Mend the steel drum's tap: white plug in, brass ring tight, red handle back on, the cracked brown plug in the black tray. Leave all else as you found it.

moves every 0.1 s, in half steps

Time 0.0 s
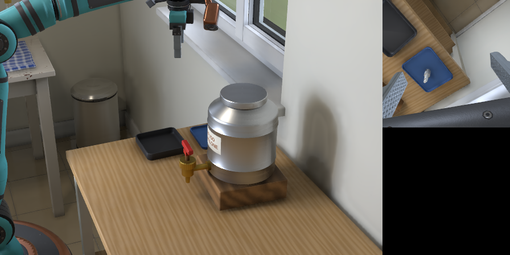C530 R490687702500600500505500600110

R497498498
R495498484501500498500
R490500463501498496500
R485504429500496490500
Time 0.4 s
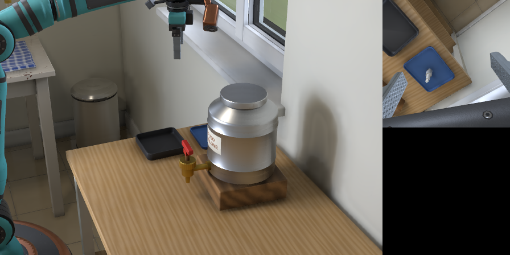C530 R489687700500600500505500600110

R479510397499492484500
R475514372498490479500
R473516358499488474500
R475518352500486470500
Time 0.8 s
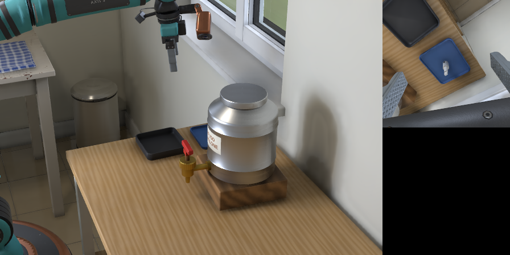C530 R486690680512599501499500600110

R477520352499486467500
R480522351500484466500
R482524353502484464470
R485526352503484462500
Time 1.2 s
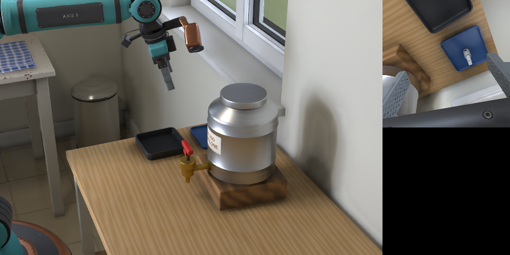C530 R484694657529596504490499600091

R485528352501484461500
R486530353503484462500
R488532355503484462500
R492534355504484464500
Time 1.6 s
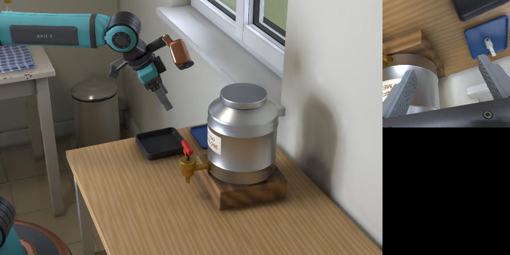C530 R482699635547588510481499598080

R494536356504484464500
R495538355505486466500
R497540356505486469500
R497540362506488472500
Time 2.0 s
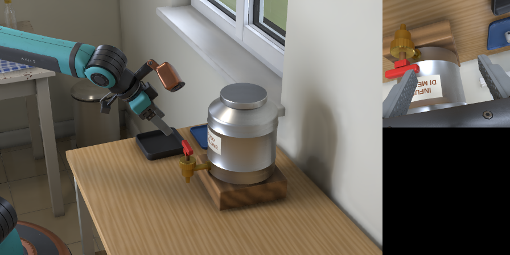C530 R482704615559579517474499596080

R498538374505490476500
R497532396503494482500
R498524422501496488500
R498514449
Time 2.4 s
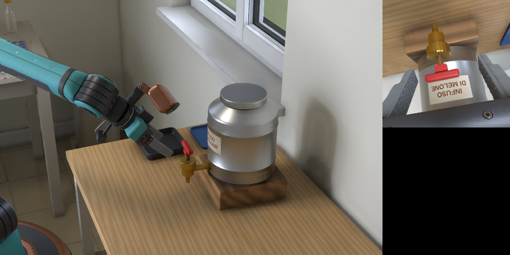C530 R482710598566572522469500595080

R499508472
hold
hold
hold
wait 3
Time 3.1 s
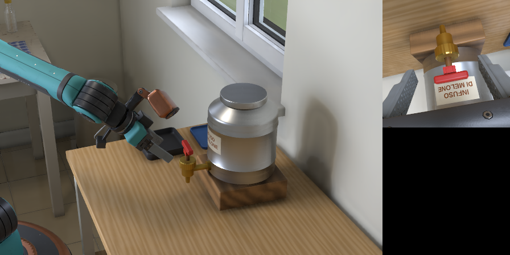C530 R482711594567571522469500595080

R496496502
hold
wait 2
R502498501
R518500506501500498500
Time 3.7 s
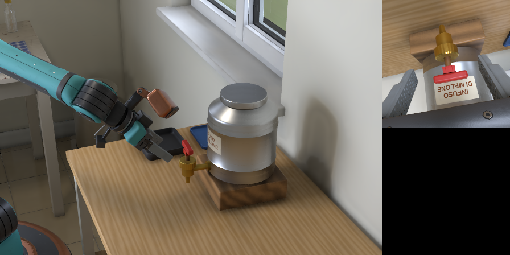C530 R482711594567571522469500595080

R537504510
R560508517
R573508522500502500500
R569504521
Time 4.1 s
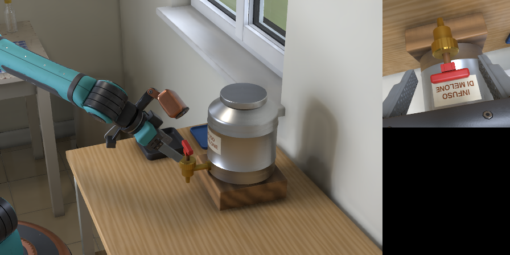C530 R490712596567571522469500595080

R557500517
R533498512
hold
hold
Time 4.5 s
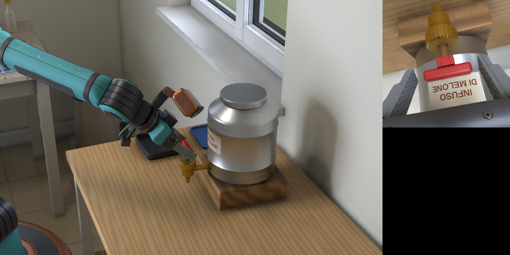C530 R497712598567571522469500595080

hold
hold
R499498502500500500460
R499498502500500500460
R499498502500500500460
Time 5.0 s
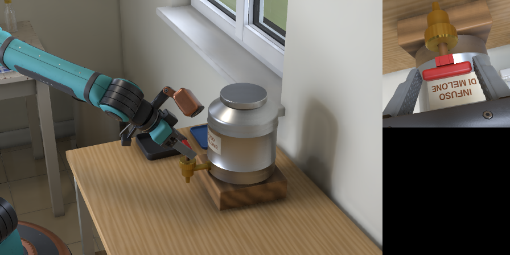C530 R497712599567571522469500595059

R497498500500500500460
R497498500500500500490
R497498500500500500490
R499486502500500500490
R499468502
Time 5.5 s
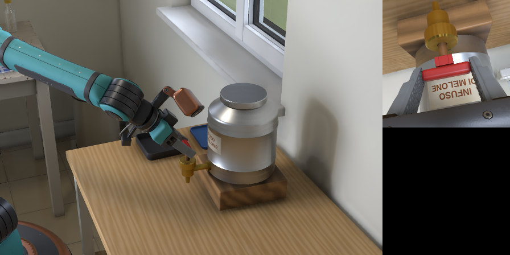C530 R497712599567571522469500595058

R495452504
R487446511498504499500
R470462528500510497500
R449492552501522498500
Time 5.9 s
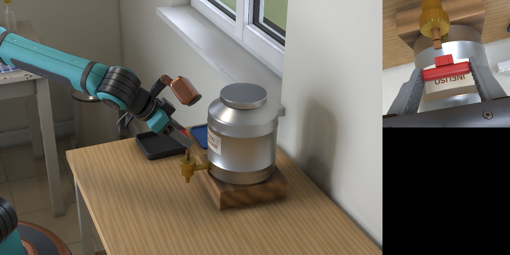C530 R495705601568571520472500596058

R435532564500532500500
R433568565500542500500
R441596553500548500500
R453616540500550500500
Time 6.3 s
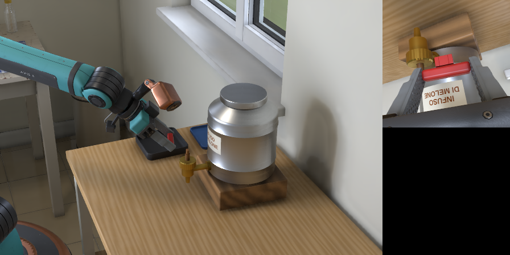C530 R486713609570571507491500600058

R465624527500548500500
R475624517500542500500
R486612509500534500500
R491594506500522500500
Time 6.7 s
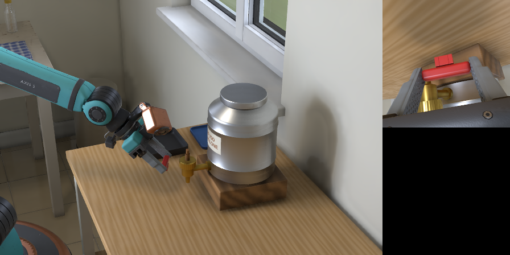C530 R482735612570571488517500599058

R495572504500514500500
R496556502
R497538500
hold
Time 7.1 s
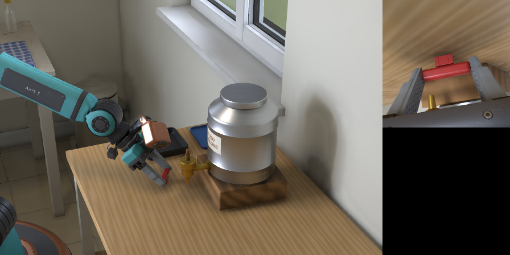C530 R482744613569571485521500598058

hold
hold
hold
R498498499500500500521
hold
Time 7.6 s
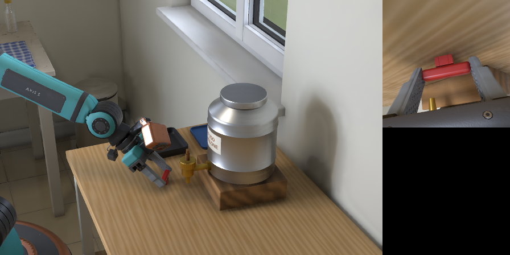C530 R482745612569571485521500598067

hold
hold
R497496500
R493482502
R490464503
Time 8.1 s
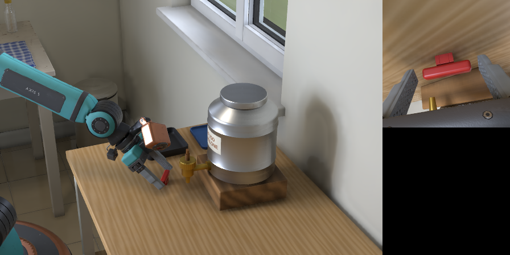C530 R481744612569571485521500598079

R489450502498506499500
R492446501500516500500
R500450500500528500500
R508452499500538500500
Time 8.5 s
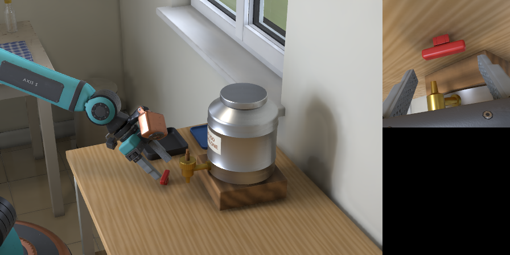C530 R481736613567571479530500595079

R515454496500544500500
R519458494500548500500
R520460493498550499500
R522464491498550499480
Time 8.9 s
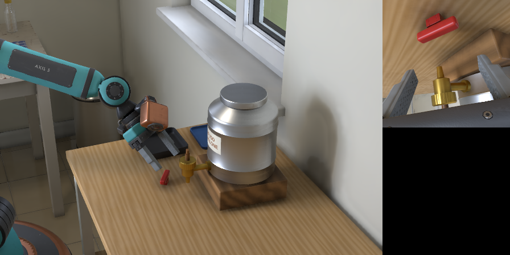C530 R483731612561571465550500587079

R522466491498550499500
R523468489500550497500
R523470489498550499500
R524472488498550499500
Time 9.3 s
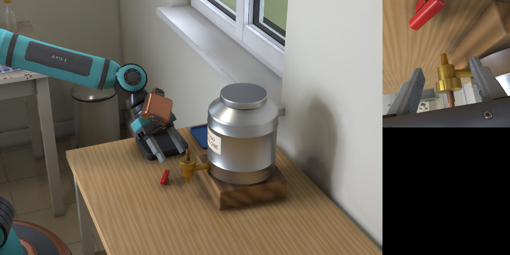C530 R487725610548571448574500568059

R526472482500550500500
R528476479500548500500
R526482472500542500500
R522488467500534500500
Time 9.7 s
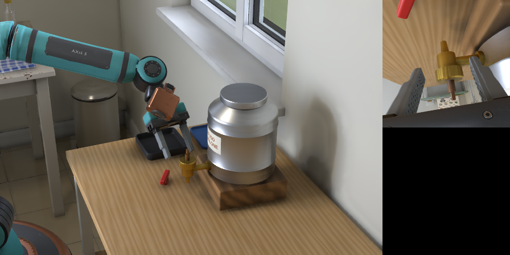C530 R492722607534571438588500547059

R522494457500522500500
R522498449
R521502448
R517502453
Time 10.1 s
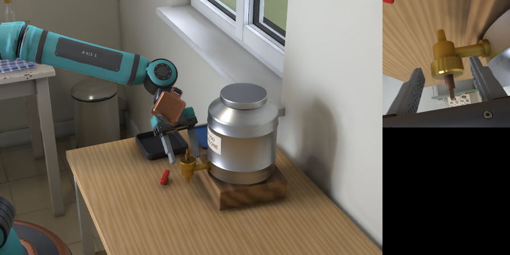C530 R496722599529571436591499541059

R511500468
hold
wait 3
R499498502500500500460
R499498502500496500460
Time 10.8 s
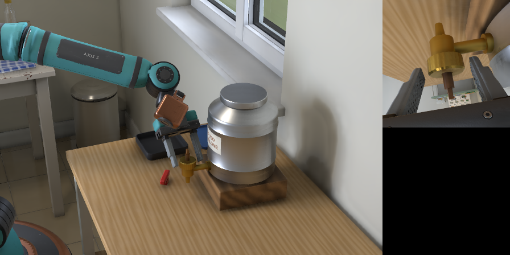C530 R497722596529571436591500541059

R496498502500482500460
R496496502500464500500
R497494500500442500500
R499492502500424500500
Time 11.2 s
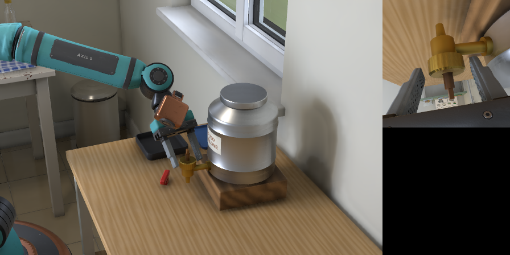C530 R497722597538571441584500554053

R502492501498418499460
R502492501500420497490
R502494501500426497490
R502494501500432497490
